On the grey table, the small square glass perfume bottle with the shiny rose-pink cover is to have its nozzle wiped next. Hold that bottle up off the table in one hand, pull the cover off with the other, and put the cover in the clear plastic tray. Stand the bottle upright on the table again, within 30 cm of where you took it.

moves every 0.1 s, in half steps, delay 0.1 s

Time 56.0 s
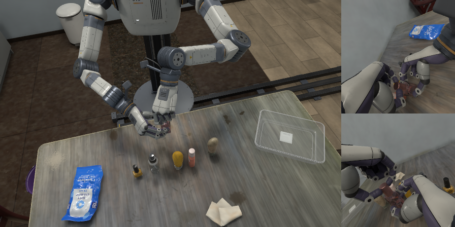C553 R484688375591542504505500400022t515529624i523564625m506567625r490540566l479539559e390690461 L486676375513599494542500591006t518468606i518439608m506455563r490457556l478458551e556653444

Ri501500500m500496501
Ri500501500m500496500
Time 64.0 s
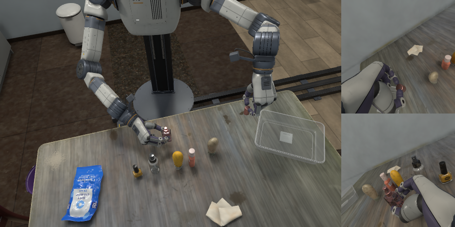C553 R484705375591542504505500400015t514529624i523560625m505559626r490543556l478542551e392694465 L563667376482598509479488597006t517469608i518441608m506455563r490457556l478459551e590650468

L622512502506486496500
L622522502506486496500
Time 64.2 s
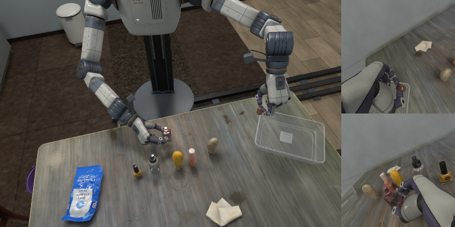C553 R484705375591542504505500400015t514529624i523560625m505559626r490543556l478542551e392694465 L575668376482598510474486595006t517469608i518441608m506455563r490457556l478459551e591649470

L616536501506486494500
L604560501506486494500
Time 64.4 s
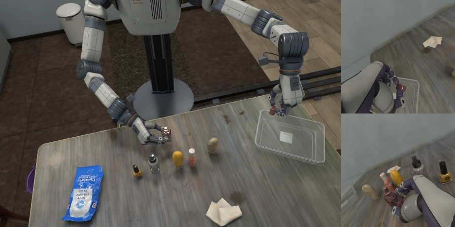C553 R484705375591542504505500400015t514529624i523560625m505559626r490543556l478542551e392694465 L586671376483598511470484594006t517469608i518441608m506455563r490457556l478459551e592649471

L588580501504488496500
L564600501502492498500e506524518
